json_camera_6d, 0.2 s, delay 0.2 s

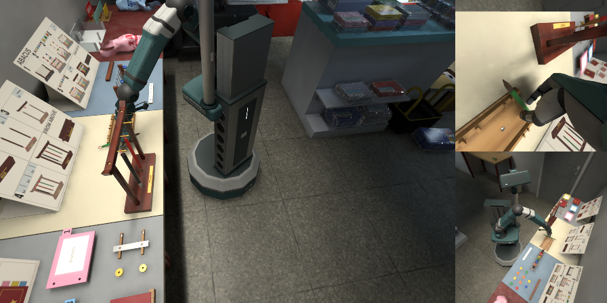R -468 -50 957, -61 28 74, 16 96 -24, 9, tips 15 30 124, 15 63 126, 7 44 74. Base. Camera 1576, 4 -60 -80
{"arm": {"position": [-0.468, -0.050, 0.957], "rotation": [0.777, 0.026, 0.629, 0.160, 0.958, -0.236], "gripper": 0.009, "thumb": [0.015, 0.030, 0.124], "index": [0.015, 0.063, 0.126], "middle": [0.007, 0.044, 0.074]}, "base": [0.000, 0.000, 0.000]}

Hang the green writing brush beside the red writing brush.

{"arm": {"position": [-0.470, -0.050, 0.956], "rotation": [0.778, -0.029, 0.628, 0.191, 0.963, -0.192], "gripper": 0.008, "thumb": [0.015, 0.030, 0.124], "index": [0.016, 0.063, 0.125], "middle": [0.007, 0.044, 0.074]}, "base": [0.000, 0.000, 0.000]}
